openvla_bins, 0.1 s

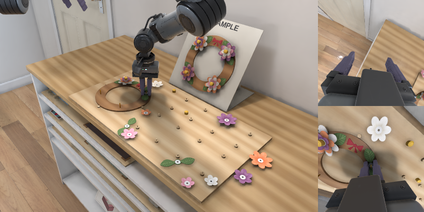R -50 -58 1103, -1 82 57, 100 6 -7, 15. L -410 -497 1402, 22 51 83, 87 28 -40, 94. Base. Camera 612, 0 -82 -57

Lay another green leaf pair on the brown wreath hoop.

128 129 128 128 128 128 82 128 128 128 128 128 128 255 128 128 128
